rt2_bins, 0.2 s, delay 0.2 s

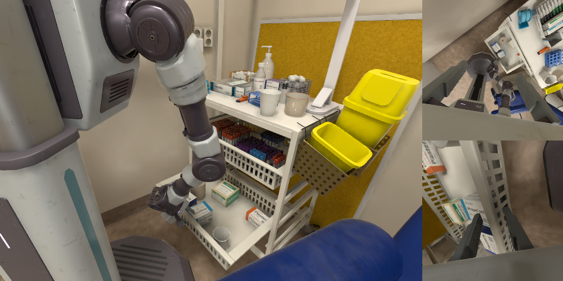R 301 -177 328, 44 -37 -82, -62 53 -57, 44. L 499 -54 1145, 0 0 -100, 0 -100 0, 104. Camera -340 -365 1064, 88 13 -46, 16 -99 2

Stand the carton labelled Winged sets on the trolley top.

0 126 129 152 126 131 134 50 128 128 128 128 128 128 0
